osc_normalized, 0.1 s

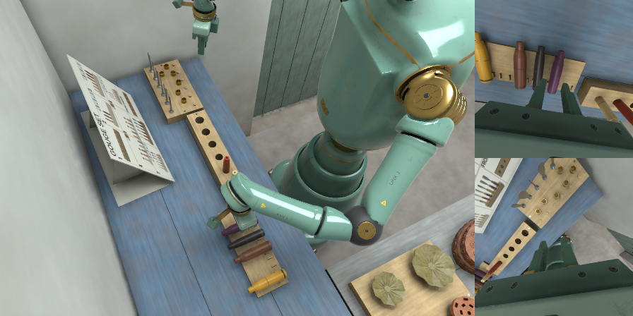R 498 -263 1016, 6 -2 -100, -34 -94 -1, 26. L 476 284 856, -9 -4 -100, 22 -98 2, 30. Base. Camera 621 643 1814, -16 -50 -85, -98 21 6

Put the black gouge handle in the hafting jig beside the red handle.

[0.000, 0.000, 0.000, 0.000, 0.000, 0.000, 0.53, 0.008, 0.062, -0.037, -0.015, 0.102, 0.010, 0.39, 0.000, 0.000, 0.000]
